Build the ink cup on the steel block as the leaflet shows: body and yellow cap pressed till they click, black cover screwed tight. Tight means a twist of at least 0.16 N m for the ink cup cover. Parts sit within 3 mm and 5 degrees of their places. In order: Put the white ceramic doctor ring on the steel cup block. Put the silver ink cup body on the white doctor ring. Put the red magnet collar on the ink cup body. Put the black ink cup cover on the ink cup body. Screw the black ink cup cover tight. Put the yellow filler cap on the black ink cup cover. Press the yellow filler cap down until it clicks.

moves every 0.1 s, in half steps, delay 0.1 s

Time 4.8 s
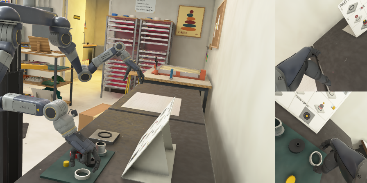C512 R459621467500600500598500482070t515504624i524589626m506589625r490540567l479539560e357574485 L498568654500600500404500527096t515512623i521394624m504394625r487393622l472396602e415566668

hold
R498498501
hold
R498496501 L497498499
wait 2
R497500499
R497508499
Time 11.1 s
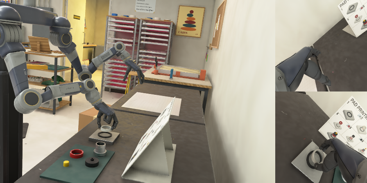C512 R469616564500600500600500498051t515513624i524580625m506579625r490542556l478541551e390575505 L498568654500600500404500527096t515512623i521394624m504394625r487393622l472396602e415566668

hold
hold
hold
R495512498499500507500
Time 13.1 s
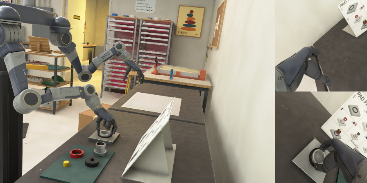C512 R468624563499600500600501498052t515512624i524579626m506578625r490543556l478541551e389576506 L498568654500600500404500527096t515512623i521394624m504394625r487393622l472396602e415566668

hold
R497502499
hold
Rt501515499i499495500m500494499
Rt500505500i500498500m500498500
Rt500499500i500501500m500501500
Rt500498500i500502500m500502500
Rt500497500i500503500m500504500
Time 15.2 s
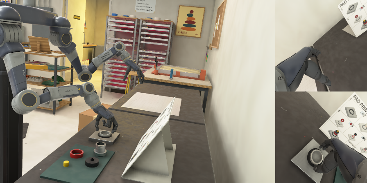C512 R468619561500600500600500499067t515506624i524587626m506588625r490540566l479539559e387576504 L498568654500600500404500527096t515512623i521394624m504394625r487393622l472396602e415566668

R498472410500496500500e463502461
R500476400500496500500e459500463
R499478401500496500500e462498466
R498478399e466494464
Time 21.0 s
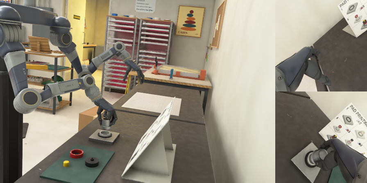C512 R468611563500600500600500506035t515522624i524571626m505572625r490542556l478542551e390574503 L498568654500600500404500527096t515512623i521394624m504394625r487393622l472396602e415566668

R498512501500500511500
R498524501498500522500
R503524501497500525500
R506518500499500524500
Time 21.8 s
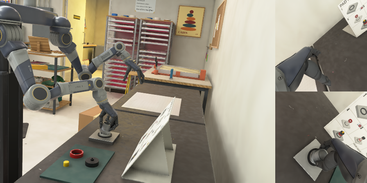C512 R469617564480598499598520506035t515522624i524571626m505572625r490542556l478542551e398570505 L498568654500600500404500527096t515512623i521394624m504394625r487393622l472396602e415566668

R504500498
R504500498500500496500
R499500498500500489500
R495500498502500484500
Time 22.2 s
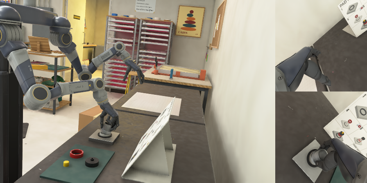C512 R470617564482598499598518506035t515522624i524571626m505572625r490542556l478542551e399570506 L498568654500600500404500527096t515512623i521394624m504394625r487393622l472396602e415566668

R490502497502500480500e468518489
R488504498502500480500
R488506498501500482500
R488506498499500487500t503540483i497477492r500501500
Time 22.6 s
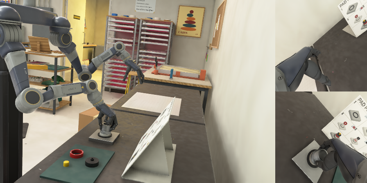C512 R468618563496600500600504507035t515522624i524571626m505572625r490542556l478542551e392574504 L498568654500600500404500527096t515512623i521394624m504394625r487393622l472396602e415566668

R493504499500500494500
hold
R497502499
hold
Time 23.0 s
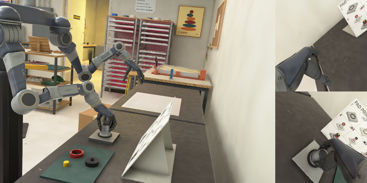C512 R468618564500600500600500506035t514522624i524571625m505572625r490543556l478542551e387576504 L498568654500600500404500527096t515512623i521394624m504394625r487393622l472396602e415566668

R497504499
R496512500
R495520498
R495526498
R495534498
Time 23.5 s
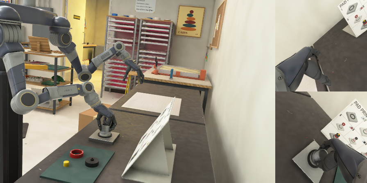C512 R468619564502600500600498506034t514522624i524570625m505572624r490543556l478542551e387576504 L497568654500600500404500527096t515512623i521394624m504394625r487393622l472396602e415566668

R495536498t506541483i497479493
R494540496
R492542497
R492542497
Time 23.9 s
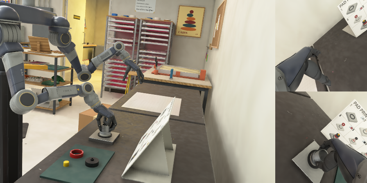C512 R468619564503600501600497507035t514520624i524569624m505571624r490543556l478542551e387576504 L497568654500600500404500527096t515512623i521394624m504394625r487393622l472396602e415566668

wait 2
R492526497t503523494i498490498m500490497
R492512497t500501500i500500501m500499500
R495506498t500498500i500501500m500501500
R495500498t500497500i500503500m500502500
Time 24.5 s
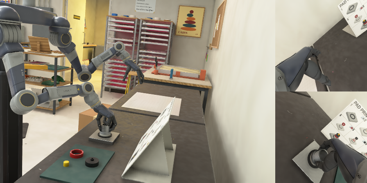C512 R468619564502600501600498507036t514520624i524570624m505572624r490543556l478542551e387576504 L498568654500600500404500527096t515512623i521394624m504394625r487393622l472396602e415566668

R492490497499502503500t500497500i500504500m500503500
R493476499t500492500i500509500m500508500r500499502l500499501e513490495
R496454500t501486500i499519500m501518500r500500504l501498505
R495442493500502500500m501515501r500498506l500499503
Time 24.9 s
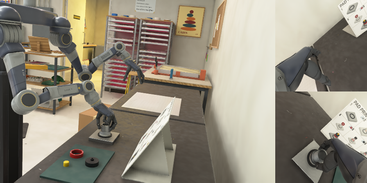C512 R468617563500600500600500506045t514515624i525575625m505576624r490543557l478542551e388576504 L498568654500600500404500527096t515512623i521394624m504394625r487393622l472396602e415566668

R485448467i499509501m501508501r500499503l501499506
R472464438500502500500t501498500r500500502l500499504
R464488417r500500502e433518473
R463508409500502500500i500499500e419520481
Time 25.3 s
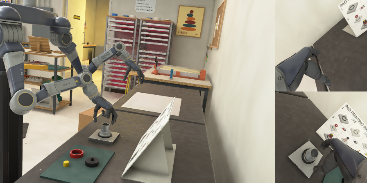C512 R465606557500600500600500504071t515504624i524591625m506590625r490541562l478540557e384576501 L498568654500600500404500527096t515512623i521394624m504394625r487393622l472396602e415566668

R463516409r500500502l501500501e410522496
R461518410498502501500r500500502l501500501e409518509
R461518410e415514513
R460516408501502502500e423506508
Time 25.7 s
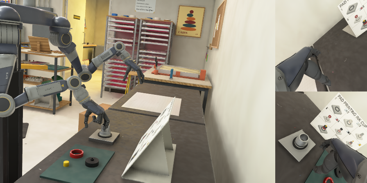C512 R457609537501600500600499503071t515504624i524589626m506589625r490541564l479539559e364581499 L498568654500600500404500527096t515512623i521394624m504394625r487393622l472396602e415566668

R461516406501504502500r500499501e435494488
R461518406e441484468
R465524413r500499501e447478461
R468528427500502500500e454478467
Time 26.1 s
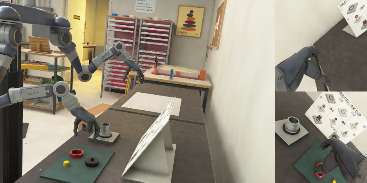C512 R449613518500600500600500501071t515504624i524590626m506589625r490541565l479539559e349580497 L498568654500600500404500527096t515512623i521394624m504394625r487393622l472396602e415566668

R478534451500504500500e468484481
R488536475e483492494
R494526491
R497516497
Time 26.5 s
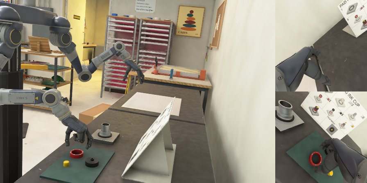C512 R444620506500600500600500500071t515504624i524590626m506589625r490540566l479539559e341576493 L498568654500600500404500527096t515512623i521394624m504394625r487393622l472396602e415566668

hold
hold
hold
R498508501
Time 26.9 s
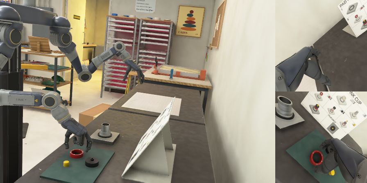C512 R444622506500600500600500500071t515504624i524590626m506589625r490540566l479539559e341576493 L498568654500600500404500527096t515512623i521394624m504394625r487393622l472396602e415566668

R498518501
R499522498
R499522498
R498518501
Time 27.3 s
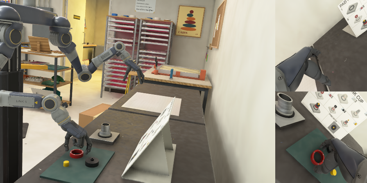C512 R444625506500600500600500500071t515504624i524590626m506589625r490540566l479539559e341576493 L498568654500600500404500527096t515512623i521394624m504394625r487393622l472396602e415566668

R498510501e503496490
R498504501e504496488
R497502499e502498495
Re502500499
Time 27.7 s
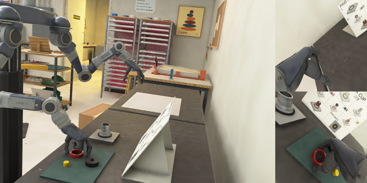C512 R444628506500600500600500500071t515504624i524590626m506589625r490540566l479539559e341576492 L498568654500600500404500527096t515512623i521394624m504394625r487393622l472396602e415566668

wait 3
R498500501
hold
hold
Rt500507501i500496500m500495500
hold
Ri500495500m500495500
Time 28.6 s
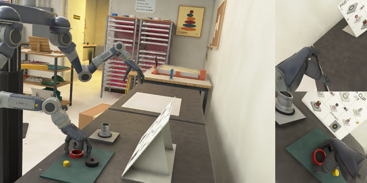C512 R444628506500600500600500500069t515505624i524589625m506589625r490540566l479539559e341576492 L498568654500600500404500527096t515512623i521394624m504394625r487393622l472396602e415566668

Rt500504500i500495500m500495500
Ri500495500m500495500
Rt500503500i500495500m500495500
Rt500504500i500495500m500495500
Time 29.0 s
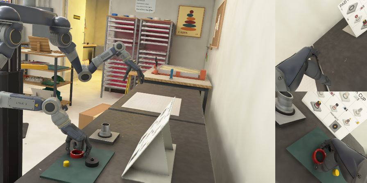C512 R444628506500600500600500500056t515511625i524582625m506582625r490540566l479539559e341576492 L498568654500600500404500527096t515512623i521394624m504394625r487393622l472396602e415566668

Rt500499500i500495500m500495500
Rt500505499i500498499m500497499
Rt501519497i499493499m500493498r500500498l500500498
Rt502532494i499488498m500488497r500500497
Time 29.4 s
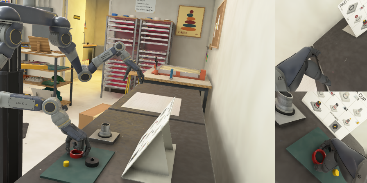C512 R444628506500600500600500500053t515511624i524579625m506579625r490540566l479539559e341576492 L498568654500600500404500527096t515512623i521394624m504394625r487393622l472396602e415566668

Rt502532493i499486498m500486496l501500497
R498494501t502533492i499483497m500483496r500500497
R498484501i498482497r500500497l501501498
R502468504l500500498
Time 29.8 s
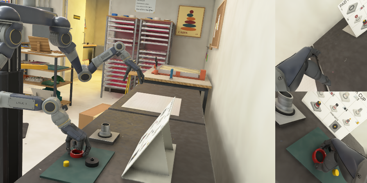C512 R444627506500600500600500500050t515514624i524579625m506579625r490540562l479539556e341576492 L498568654500600500404500527096t515512623i521394624m504394625r487393622l472396602e415566668

R505452513t503532492r500500497l500500498
R513446536
R526450563r500501497l500501498
R533460581
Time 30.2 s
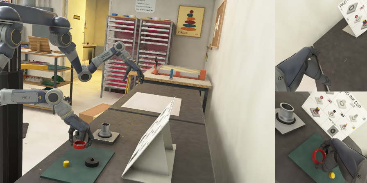C512 R447617512500600500600500500050t515514624i524579625m506579625r490540559l479540554e344577492 L498568654500600500404500527096t515512623i521394624m504394625r487393622l472396602e415566668

R534468583e557530561
R531474580r500501498l500501498e557518544
R527478577e569498494
R529476577e583484470
